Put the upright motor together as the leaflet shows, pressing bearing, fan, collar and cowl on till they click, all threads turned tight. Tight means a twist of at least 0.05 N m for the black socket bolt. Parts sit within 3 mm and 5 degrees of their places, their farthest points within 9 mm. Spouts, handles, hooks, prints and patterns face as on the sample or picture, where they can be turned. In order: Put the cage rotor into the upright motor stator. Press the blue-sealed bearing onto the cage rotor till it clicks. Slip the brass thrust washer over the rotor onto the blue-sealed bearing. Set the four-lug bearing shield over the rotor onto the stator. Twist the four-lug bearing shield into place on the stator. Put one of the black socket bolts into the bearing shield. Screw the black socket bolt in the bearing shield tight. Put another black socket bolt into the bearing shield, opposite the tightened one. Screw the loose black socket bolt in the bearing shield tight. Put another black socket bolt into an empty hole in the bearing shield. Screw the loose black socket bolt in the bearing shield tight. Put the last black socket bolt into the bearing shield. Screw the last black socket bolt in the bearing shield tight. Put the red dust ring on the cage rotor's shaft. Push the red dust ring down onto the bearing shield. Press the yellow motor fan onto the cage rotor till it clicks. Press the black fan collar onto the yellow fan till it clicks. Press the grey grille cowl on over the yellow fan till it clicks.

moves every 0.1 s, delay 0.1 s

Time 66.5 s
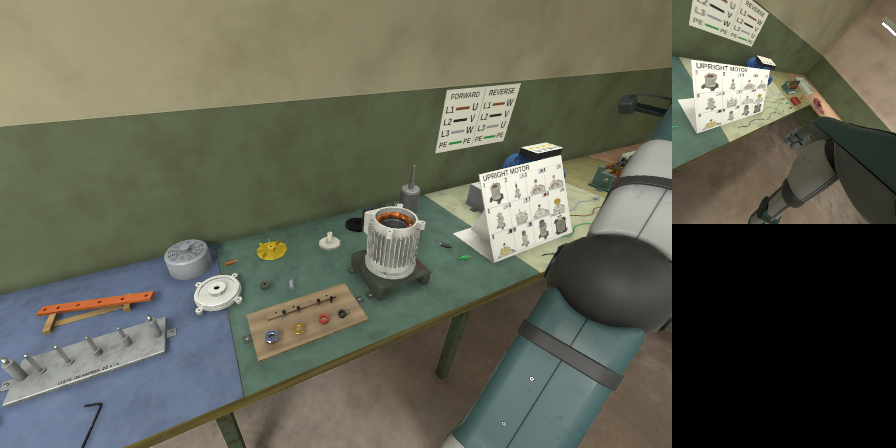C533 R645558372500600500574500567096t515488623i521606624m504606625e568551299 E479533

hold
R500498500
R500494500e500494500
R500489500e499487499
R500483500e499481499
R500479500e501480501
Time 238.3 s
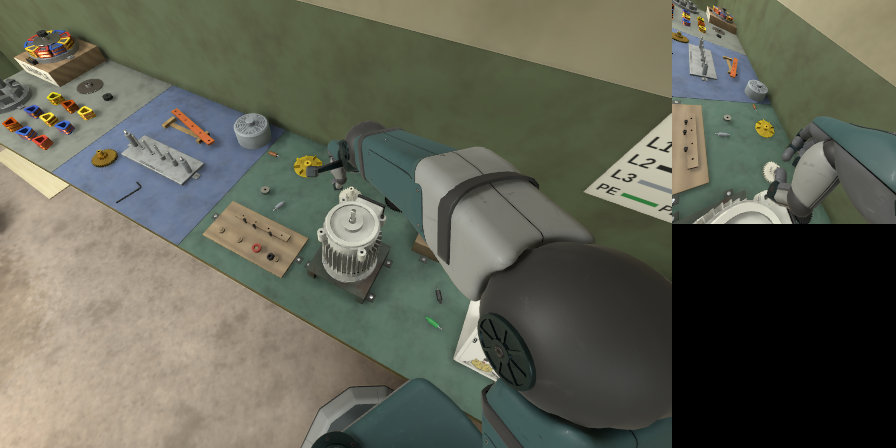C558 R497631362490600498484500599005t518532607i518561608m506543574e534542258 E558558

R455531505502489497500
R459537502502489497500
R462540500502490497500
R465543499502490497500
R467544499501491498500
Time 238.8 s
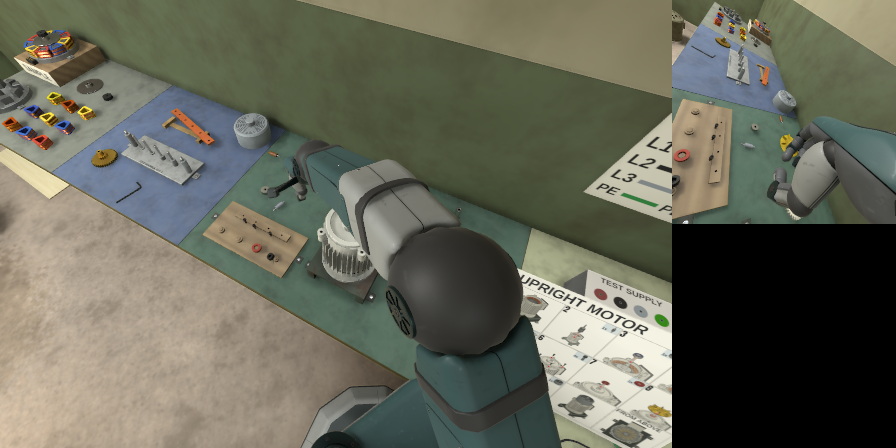C558 R475648365497600498464500593005t518532607i518561608m506543574e522555268 E558558

R468545499501493498500
R469545498501494499500
R470546498501495500500
R473545498501496501500
R478543499500497501500
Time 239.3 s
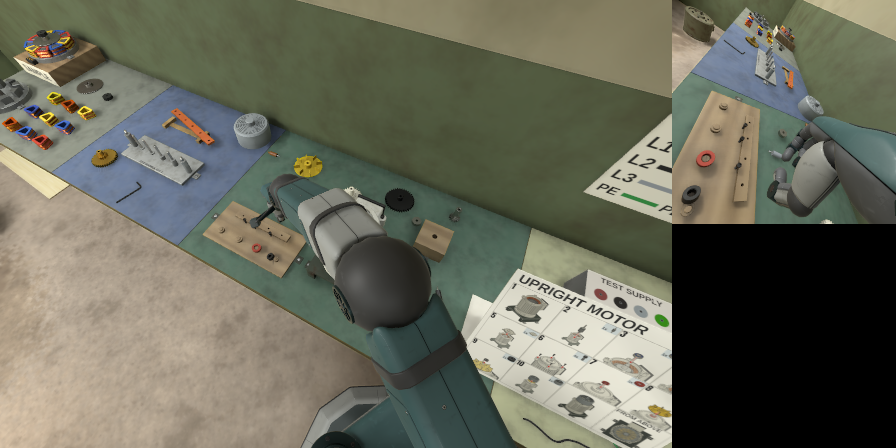C558 R458672365500600499451501587005t518532607i518561608m506543574e511572276 E558558

R483536499500498500500
R490526499
R496516499
R499506499501500501500
hold
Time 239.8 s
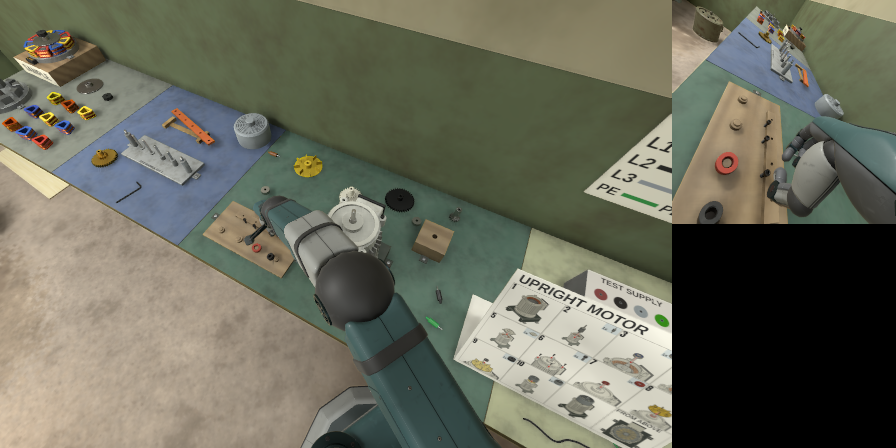C558 R451689364500600499449501586005t518532607i518561608m506543574e506587279 E558558

hold
hold
R500500500
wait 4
R500506500
R500512500
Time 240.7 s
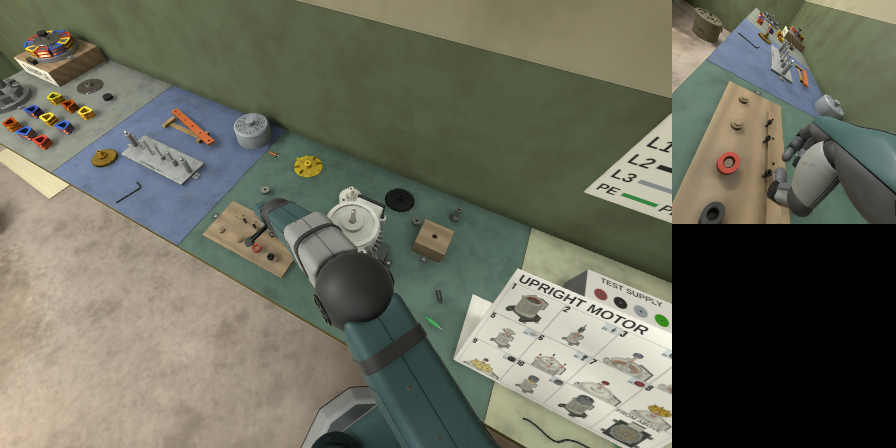C558 R450689364500600500449500586005t518532607i518561608m506543574e506587279 E558558

R500515500500499499500
R500515500
R500513500500500500500
R501512500
R500507500
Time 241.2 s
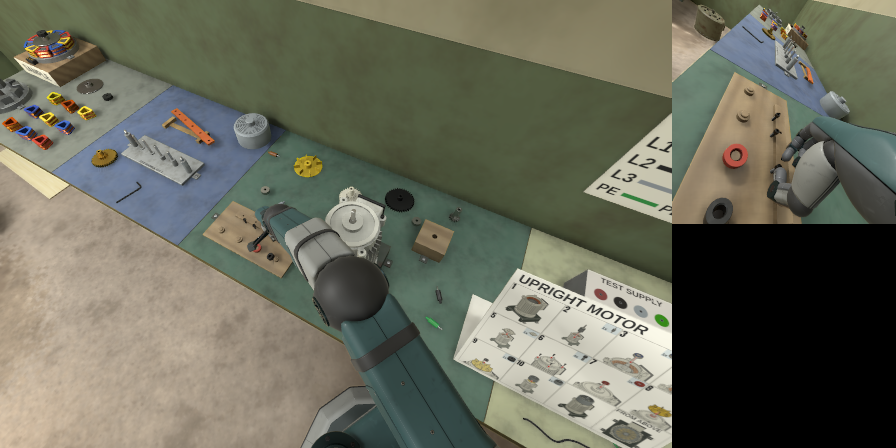C558 R450696364501600500448501585005t518532607i518561608m506543574e506593280 E558558

hold
hold
hold
Rt500505500i501495500
hold
Ri501494500
